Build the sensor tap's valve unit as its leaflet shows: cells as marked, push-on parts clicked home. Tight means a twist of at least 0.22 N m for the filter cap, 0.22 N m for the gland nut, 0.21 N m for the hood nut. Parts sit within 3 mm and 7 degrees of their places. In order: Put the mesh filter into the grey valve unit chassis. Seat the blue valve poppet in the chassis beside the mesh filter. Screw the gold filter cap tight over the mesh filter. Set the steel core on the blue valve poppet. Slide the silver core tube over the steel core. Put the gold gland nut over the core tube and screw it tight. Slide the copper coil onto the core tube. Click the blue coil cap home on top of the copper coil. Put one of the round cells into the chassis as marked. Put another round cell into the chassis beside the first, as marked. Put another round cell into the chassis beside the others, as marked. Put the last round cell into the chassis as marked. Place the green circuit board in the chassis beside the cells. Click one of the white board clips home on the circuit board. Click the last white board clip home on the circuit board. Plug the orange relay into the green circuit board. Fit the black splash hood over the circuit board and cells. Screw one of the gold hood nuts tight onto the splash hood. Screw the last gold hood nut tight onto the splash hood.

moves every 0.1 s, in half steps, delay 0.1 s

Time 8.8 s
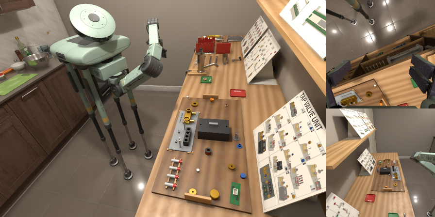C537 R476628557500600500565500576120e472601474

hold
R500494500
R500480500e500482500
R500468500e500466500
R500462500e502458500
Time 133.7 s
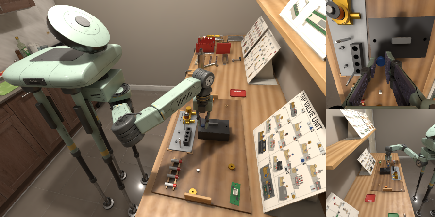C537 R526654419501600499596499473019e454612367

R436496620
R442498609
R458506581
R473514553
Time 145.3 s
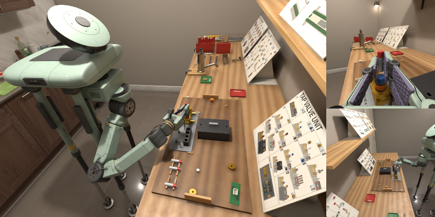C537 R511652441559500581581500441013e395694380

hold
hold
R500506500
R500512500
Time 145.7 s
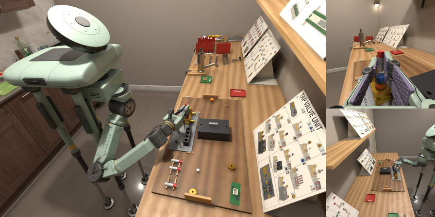C537 R511653441559500581581500441013e395694380

R500512500
R500510500
hold
R500502500500500500517
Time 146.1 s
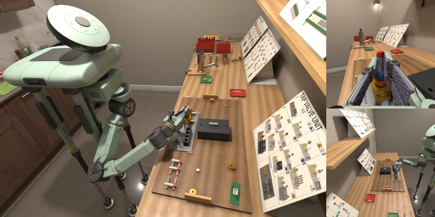C537 R511655441559500581581500441013e394695382

hold
hold
hold
hold
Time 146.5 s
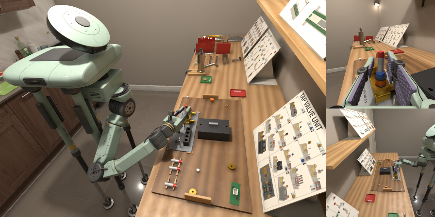C537 R511655441559500581581500441030e394695382

hold
R500498500498500502500
R500492500490500508500
R500486500479498515500
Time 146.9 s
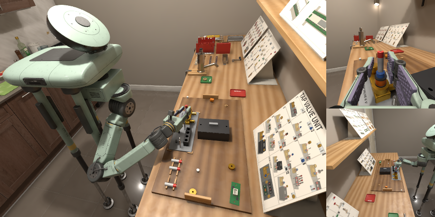C537 R511654441559504581581500441030e395692379

R500486502463494527500
R503488505448492536500
R504490509441494539500e577324422
R504492507439496540500e595332449
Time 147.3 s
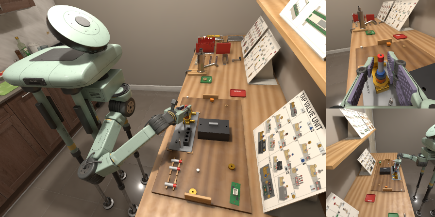C537 R511652442549544575584500445030e405659361

R505494505439502540500e596326471
R505494503439510540500
R505492505440514542500
R503492505438516546500e615324547
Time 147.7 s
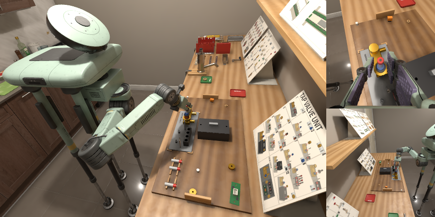C537 R512650443532584544581500441030e424619360

R503492503442518545500e636388552
R502492502446518544500e645432554
R502494502459514536500e623464549
R500496502471510525500e586486537
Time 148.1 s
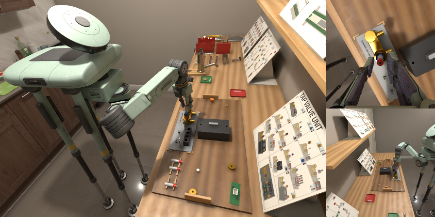C537 R513648444506600507573500431030e451601371

R500498500485506514500
R500500500493502506500
hold
hold
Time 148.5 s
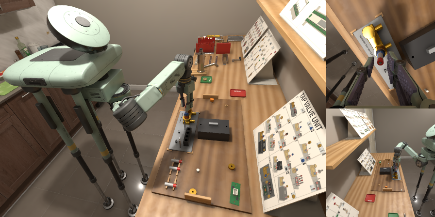C537 R513648444500600499571499430030e458600374

hold
hold
R502500502
R503500503502500500479
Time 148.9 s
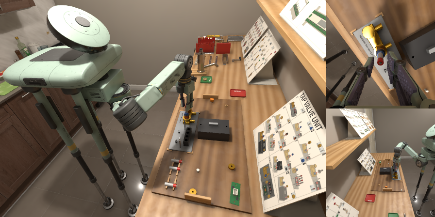C537 R513648444500600499571499430030e458600374

hold
hold
hold
hold
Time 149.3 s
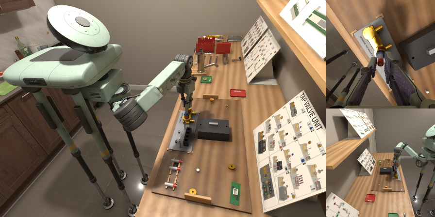C537 R513648444500600500571500430013e458600374

hold
hold
hold
R500486490
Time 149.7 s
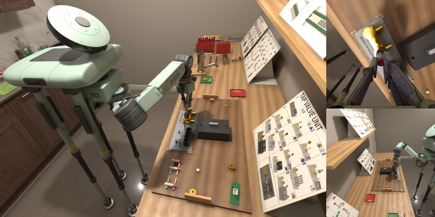C537 R513648444500600500571500430012e458601374

R501476475
R500488443
R497512413
R498534406
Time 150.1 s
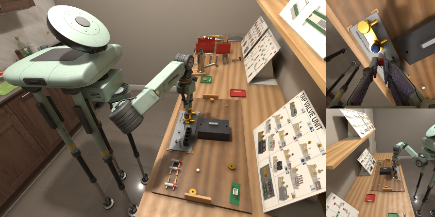C537 R513646433500600500571500430012e451604369

R499546420
R501546447
R500538473
R500520492498500500500
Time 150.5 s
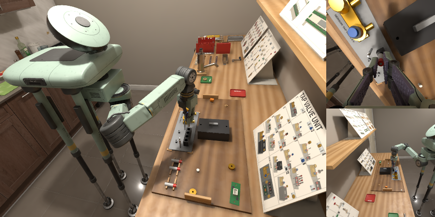C537 R513655421500600501571500430012e444612364

hold
R500500500
hold
hold
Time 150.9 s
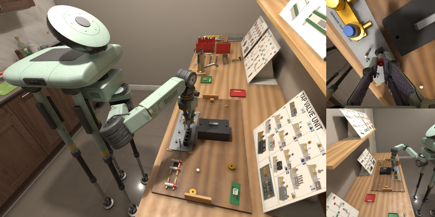C537 R513656421500600500571500430012e444612364

R500504500
R500508500
R500512500
R500512500
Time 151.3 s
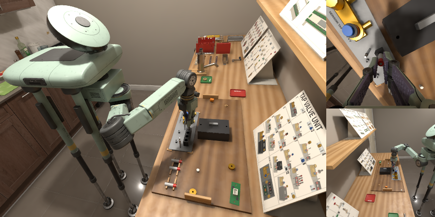C537 R513658421500600500571500430012e444612364

R500512500
R500512500
R500512500
R500512500
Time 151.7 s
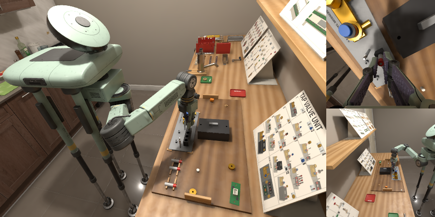C537 R513660421500600500571500430012e444614363

R500512500
R500510500
R500510500
R500512500
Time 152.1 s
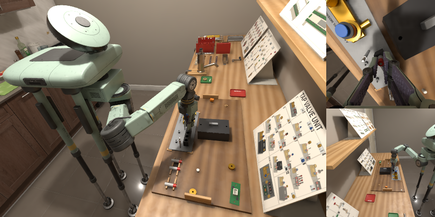C537 R513663421500600500571500429012e444615363

R500512500
R500512500
R500512500
R500510500
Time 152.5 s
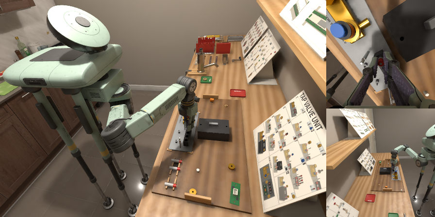C537 R513665421500600500571500430012e444616363

R500506500
R500500500
hold
hold
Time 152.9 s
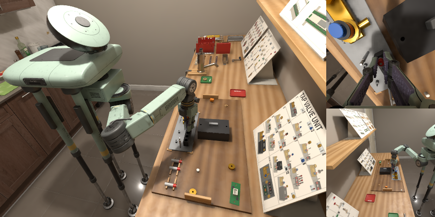C537 R513666421500600500571500430012e444616363

hold
hold
hold
R500500500500500500508
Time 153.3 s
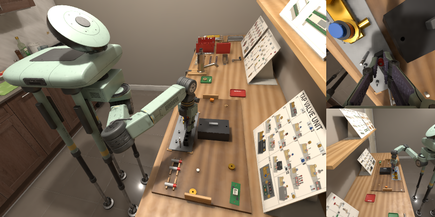C537 R513666421500600500571500430012e444616363

hold
hold
hold
R500496500
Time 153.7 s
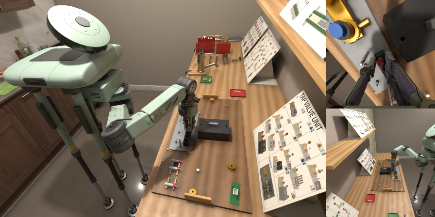C537 R513666421500600500571500430020e444616363

R500478498500498500500
R496460493500492500500
R488454472497466497500
R479458449494436491500e445502490
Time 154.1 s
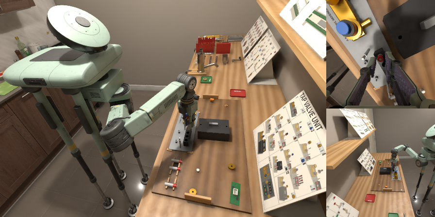C537 R512659418501600499578499437020e442615363

R473464432493414487500e421514485
R469468425495402485500e418544481
R468472421497398484500
R468480421500398484500
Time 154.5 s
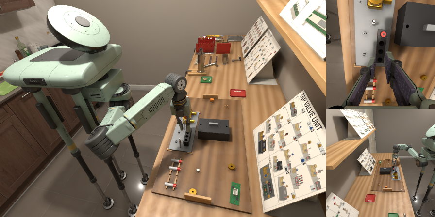C537 R505652403513599501599487499020e425623359

R466498419502396483500
R466520421505396485500e446606495
R467540423508398488500e438564505
R469550431510404490500e435526510
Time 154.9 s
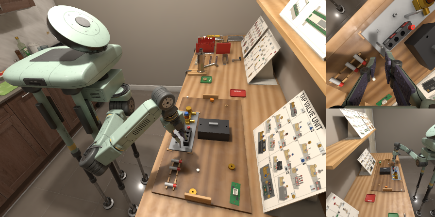C537 R498655386518597518571475566020e412643358

R472558439510416492500e443504510
R476564448509430494500e459488509
R484558465505454497500e471486506
R489544480503474497500e480494504
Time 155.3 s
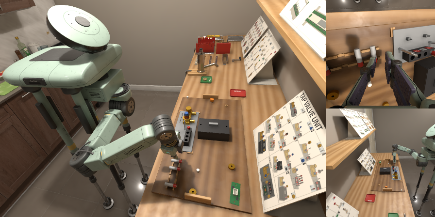C537 R493667376510594532530466589020e403643360

R496526493500488498500
hold
hold
hold
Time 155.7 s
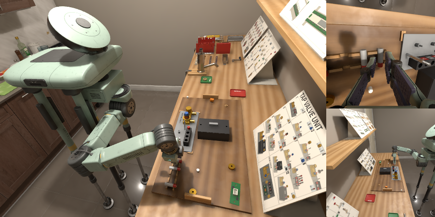C537 R493670375509594533525466591020e402643360

hold
R500504500
R500508502
R500510502
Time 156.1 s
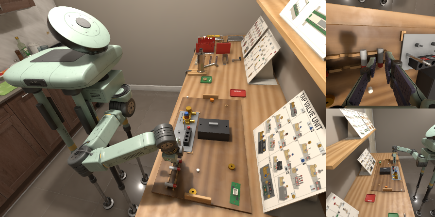C537 R493671375509594533525466591020e402643360

R500510502
R500508502
R501508504
R501510504
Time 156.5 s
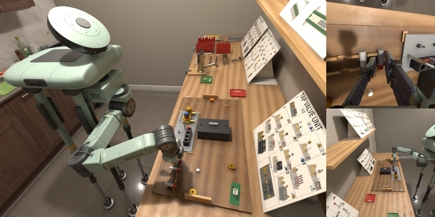C537 R493673375509594532525466591020e402645360

R501510504
R501508504
R501508504
hold
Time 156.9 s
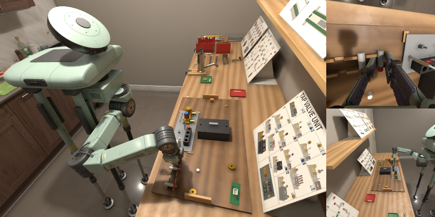C537 R493675376509594532525466591020e402646360

R500500500
hold
hold
hold
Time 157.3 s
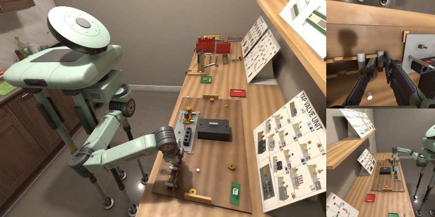C537 R493675376509594533525466591020e402646360

hold
hold
R500500500500500500488
hold
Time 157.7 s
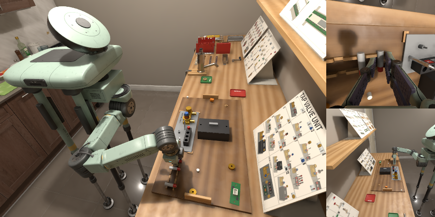C537 R493675376509594533525466591019e402646360

hold
hold
hold
hold
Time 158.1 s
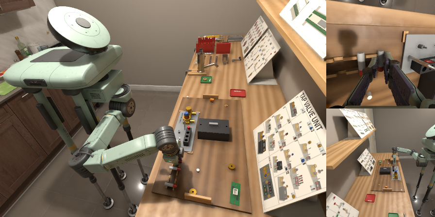C537 R493675376509594533525466591013e402646360

R500500498
R500482500500500502504
R500460502500502502500
R504438518498512511500
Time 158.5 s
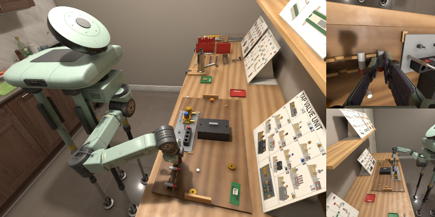C537 R493671376509594533526466591013e403643360

R508426535499526525500e534402499
R514424554502540538500e544366507
R519426568506552546500e556370514
R521438575511560549500e565400517
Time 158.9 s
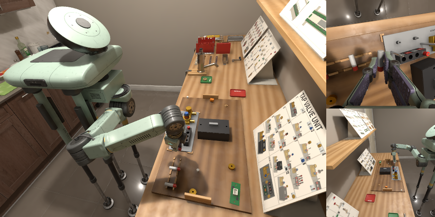C537 R496655387494594533557476579013e412619361

R521456579519564551500e561448509
R523474585531568550500
R523486585538570545500
R523492585547572537500
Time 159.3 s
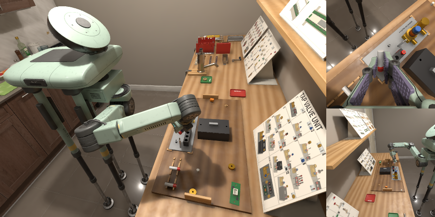C537 R500648404483581556592492539013e422612363

R524494589557572526500e455538491
R524496589565570515500e426562490
R525498587568570504500e404586492
R525496585568570491500e387610500
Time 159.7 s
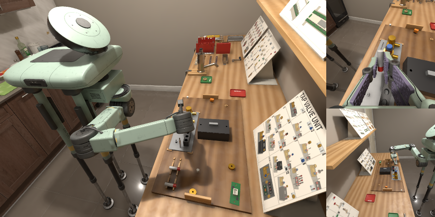C537 R506647423510549587599500489013e410622361

R524496583566570482500e386628513
R520500571556560475500
R515508558546550476500
R510516539531534481500
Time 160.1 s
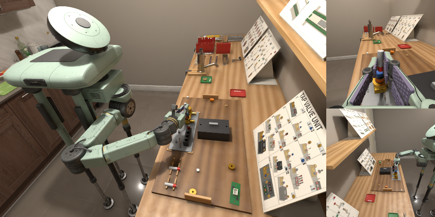C537 R510648438552507585585501448013e391649364

R504528518512518489500
R499526506503506495500
R498514502
R500502500
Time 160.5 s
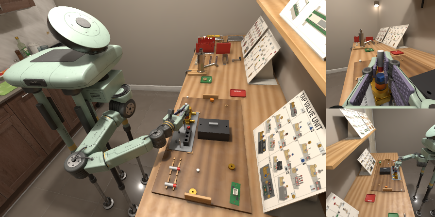C537 R511653441559499581581501441013e388659367

hold
hold
R500504500
R500510500
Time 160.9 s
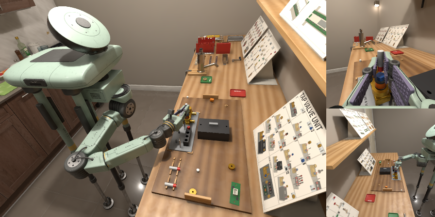C537 R511653441558500581581500442013e388658367

R500512500
R500510500
R500508500
R500504500498500500517
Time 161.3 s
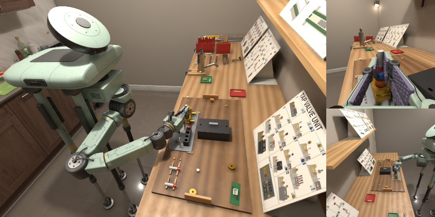C537 R511655441559500581581500441013e388660367

hold
hold
hold
hold
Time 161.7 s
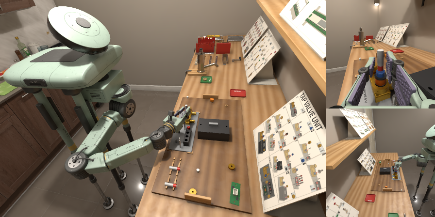C537 R511655441559500581581500441030e388659367

hold
hold
hold
Re502534508
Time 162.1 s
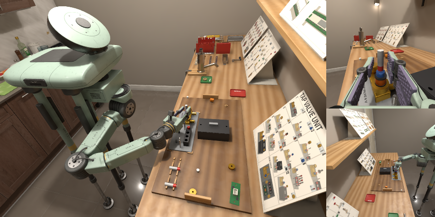C537 R511655441558500581581500442030e388659367

Re503556514
Re501562516
Re504560518
Re507564521
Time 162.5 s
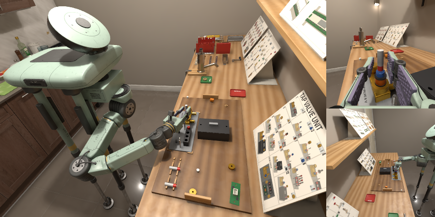C537 R511655441559500581581500441030e388672370

Re511564522
Re511564524
Re516566527
Re519570533
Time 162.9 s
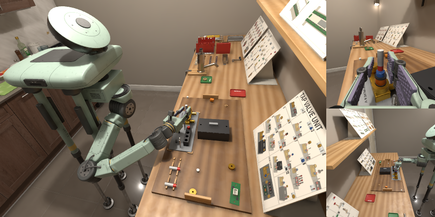C537 R511655441559500581581500441030e391685376

Re524570536
R500498500498500502500e524550525
R502492500488500509500e519490484
R500486502475498518500e519420438
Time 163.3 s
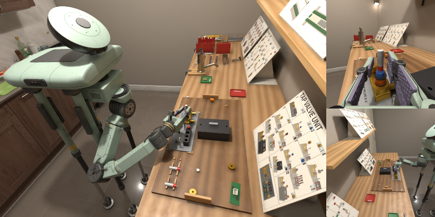C537 R511654441559505581581500441030e396693379

R501484504459494527500e532350405
R501486506447490536500e557318404
R504490507441492539500e584328426
R506492507439498540500e596330450
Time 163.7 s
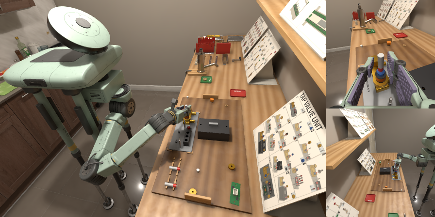C537 R511652442548547574584500446030e407660361

R505494505439506540500
R505492505440510542500e600318497
R503492505440514544500
R505494503440516544500e613336547
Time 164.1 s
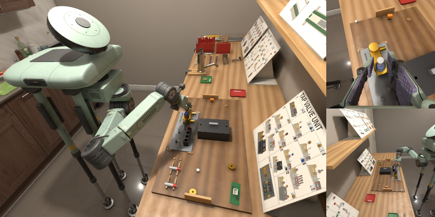C537 R512650443531585543580501440030e428622359

R503492503442518545500e629376558
R503492503448518542500e638430558
R502492502461514535500e615464549
R500496500475510524500e577490532
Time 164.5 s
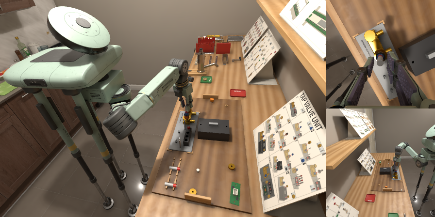C537 R513648443505600506572500431030e453604371

hold
R500502500495500503500
R500500500498500500500
hold
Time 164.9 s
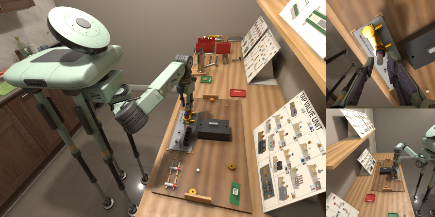C537 R513648443500600500571500429030e458603373

hold
R500502502
R503502503500500500479
hold
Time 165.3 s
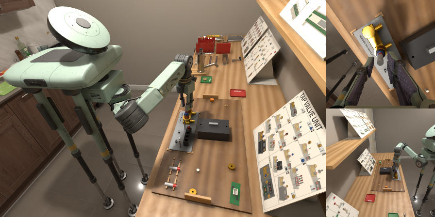C537 R513648444500600500571500429029e459603373

hold
hold
hold
hold
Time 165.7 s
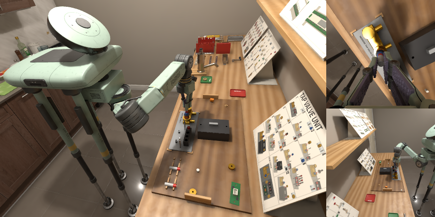C537 R513648444500600500571500429012e459603373

hold
hold
R499488488
R498480470
